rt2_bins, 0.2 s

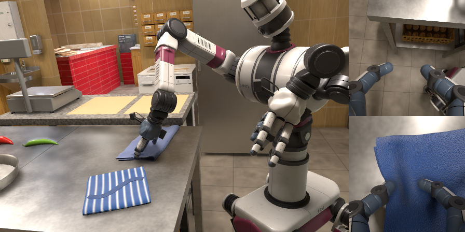R 627 -236 -19, 32 -39 -86, -77 -64 0, 32, tips 0 -26 145, 23 102 129, 0 24 146, -23 98 133. L 526 242 150, 40 -41 -82, -71 -71 0, 39, tips 0 29 145, 23 -103 129, 0 -28 147, -23 -102 129. Camera 1024 667 446, -50 -80 -32, -83 55 -8

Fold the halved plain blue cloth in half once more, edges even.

0 126 127 128 128 128 128 207 128 130 128 128 128 128 128 126 128 128 128 128 128 128 128 128 128 128 176 128 128 128 128 128 128 128 128 128 128 128 128
